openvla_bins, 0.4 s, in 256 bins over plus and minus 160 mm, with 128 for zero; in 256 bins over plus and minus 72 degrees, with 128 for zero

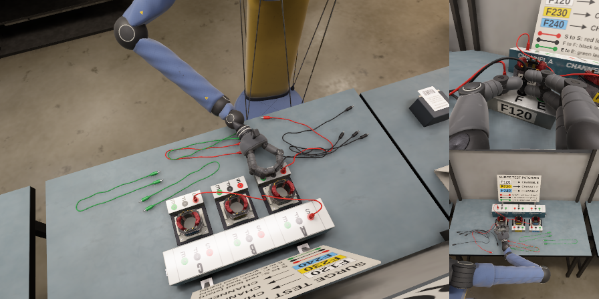R 180 82 997, 53 76 -36, -84 46 -28, 3, tips 0 -14 159, 15 10 160, -15 12 161. Base. Camera 992, -5 -46 -89

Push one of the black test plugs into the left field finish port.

128 130 132 128 128 128 0 128 128 128 128 128 128 128 128 128 128 128 128
